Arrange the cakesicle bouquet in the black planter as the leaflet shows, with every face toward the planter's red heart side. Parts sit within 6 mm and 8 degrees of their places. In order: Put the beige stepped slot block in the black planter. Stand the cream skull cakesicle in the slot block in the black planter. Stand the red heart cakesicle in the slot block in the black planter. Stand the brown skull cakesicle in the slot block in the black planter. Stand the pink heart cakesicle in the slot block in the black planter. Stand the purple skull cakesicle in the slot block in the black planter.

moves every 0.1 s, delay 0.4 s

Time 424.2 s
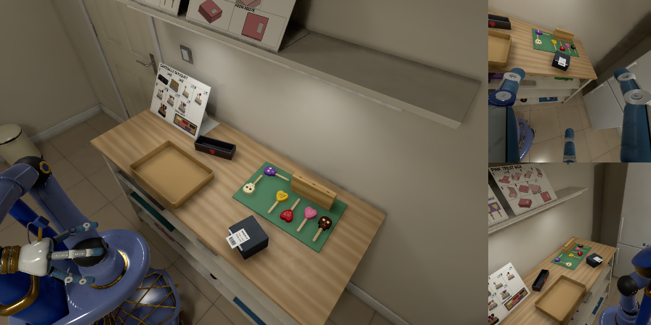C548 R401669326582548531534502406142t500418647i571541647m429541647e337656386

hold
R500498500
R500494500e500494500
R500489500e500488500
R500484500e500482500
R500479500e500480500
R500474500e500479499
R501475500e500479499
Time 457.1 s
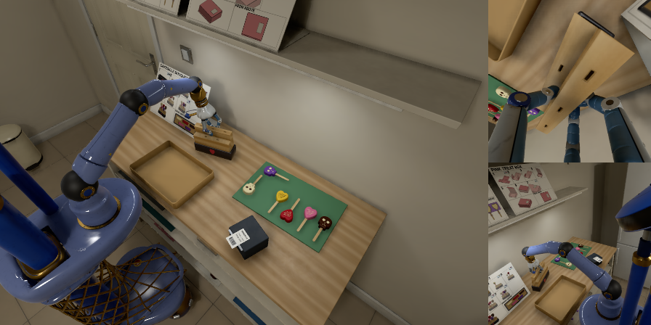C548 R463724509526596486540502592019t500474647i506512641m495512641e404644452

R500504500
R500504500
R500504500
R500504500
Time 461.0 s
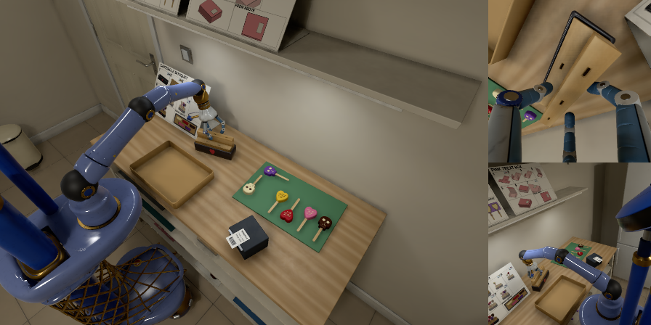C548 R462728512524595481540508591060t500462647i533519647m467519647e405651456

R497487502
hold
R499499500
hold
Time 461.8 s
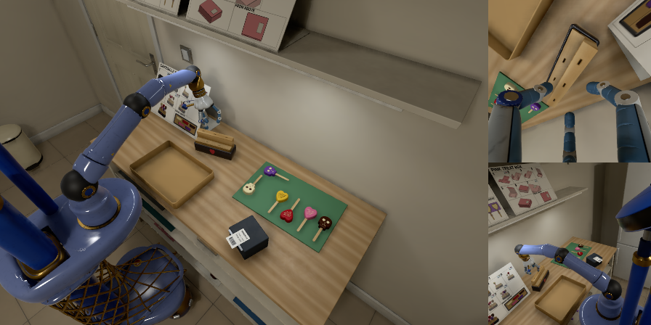C548 R459716514524595481540508591060t500462647i533519647m467519647e402649457

B500479500
B500472499
B500466499
B500460499
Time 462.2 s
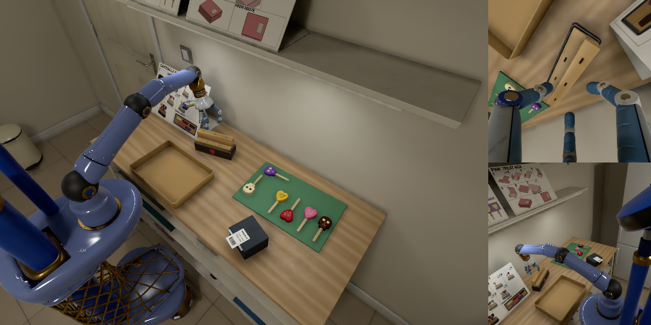C548 R461716512524595481540508591060t500462647i533519647m467519647e404649455

B499455499
B499450499
B500446499
B500442499
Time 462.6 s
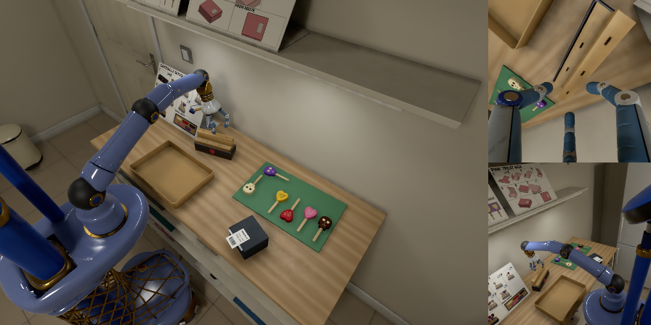C548 R472716503524595481540508591060t500462647i533519647m467519647e415649445

B500439499
B499437499
B499437499
B500437499
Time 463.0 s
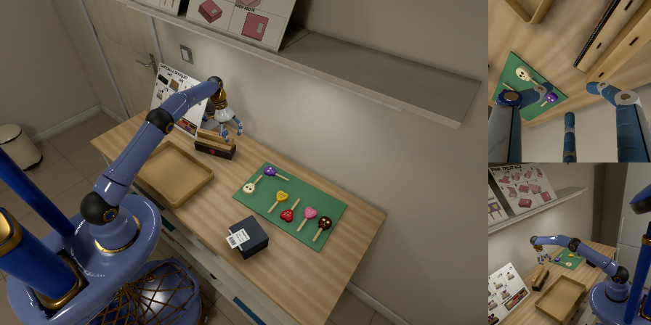C548 R490716487524595481541508591060t500462647i533519647m467519647e433649429

B500437499
B499438499
B499441499
B500444499
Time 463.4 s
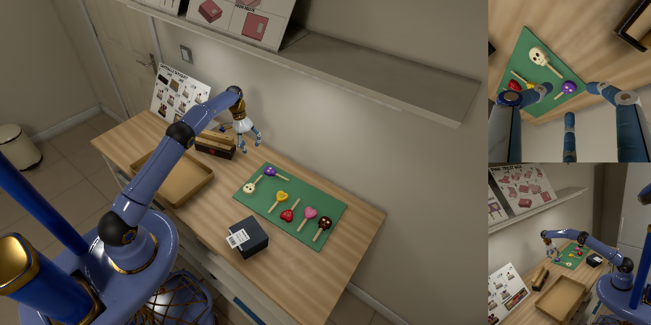C548 R511716467523595481541508591060t500462647i533519647m467519647e453649410

B500447499
B500451499
B500457499
B500463499
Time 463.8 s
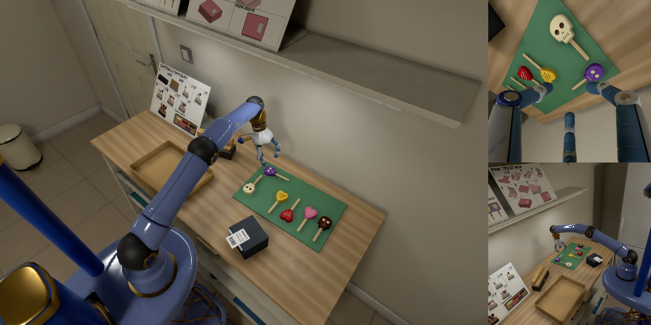C548 R530716450523595481541508591060t500462647i533519647m467519647e473649393

B499469499
B499475499
B500482500
B500489500
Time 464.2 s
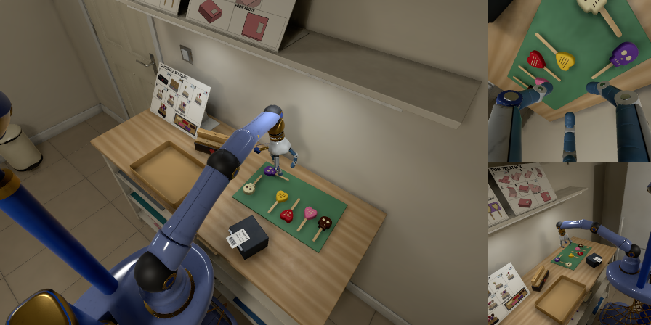C548 R545716436523595481541508591060t500462647i533519647m467519647e487649379

hold
hold
hold
hold
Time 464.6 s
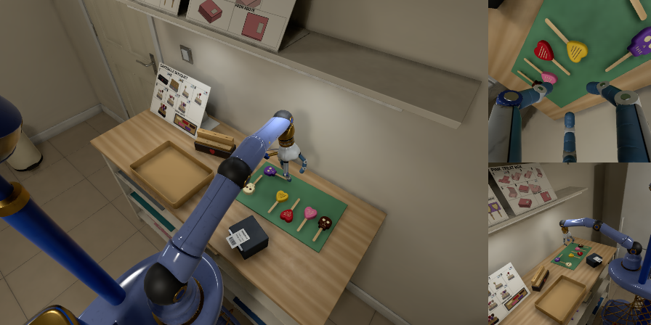C548 R551716430523595481542508591060t500462647i533519647m467519647e493649374

hold
hold
R481505512501499501500
R462510522502499503500
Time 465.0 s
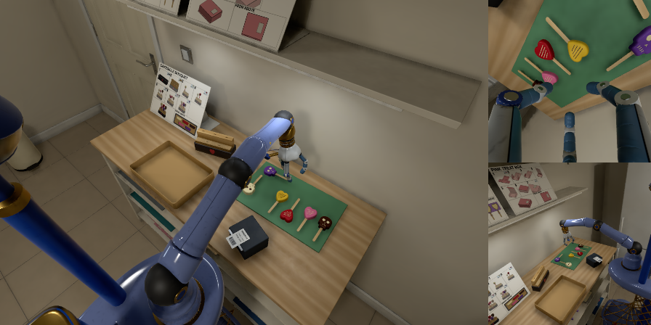C548 R551716430523595481542508591060t500462647i533519647m467519647e493649373

R457517517502501505500
R461523505503503507500
R461527500506505508500
R458527500507508509500
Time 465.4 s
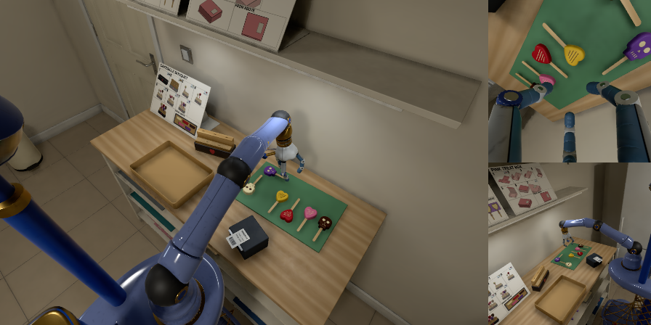C548 R543718435522596482541508591060t500462647i533519647m467519647e490648375

R456526501508510509500
R456524502509512508500t500498500i502501500m498501500
R461521500508511506500
R469519500506508504500
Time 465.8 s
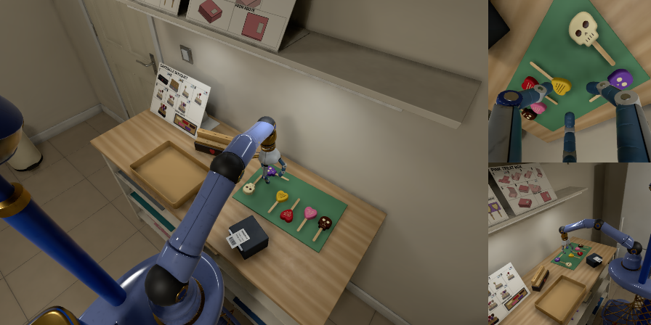C548 R525730437510599488547506588060t500462647i533519647m467519647e487642374

R481516500504505502500
R492513499
R498507499
hold
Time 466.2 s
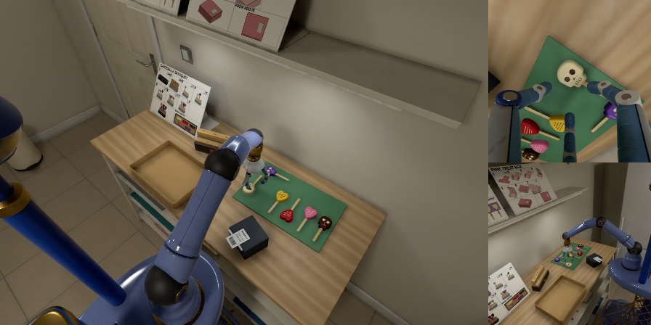C548 R508740438501600498560501580063t500460647i535520647m465520647e484637371

R500500500
hold
hold
R500501500
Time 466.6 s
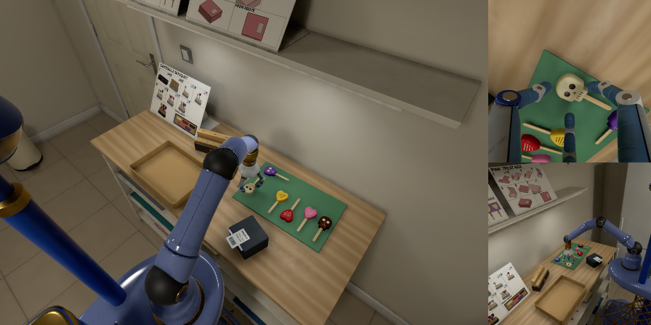C548 R506743438500600500561500579064t500460647i535520646m465520647e484637372

R500503501
R500504501500501501500
R499504501
R500504500
R500505500
R500505500
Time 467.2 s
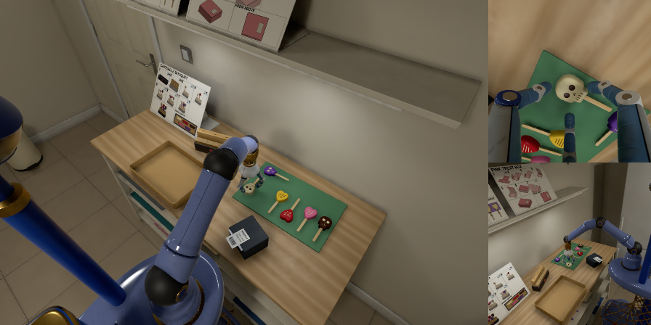C548 R506745438500600500561500579064t500460647i535520646m465520647e484638372

R500505500
R500505500
R500505500
R500504500
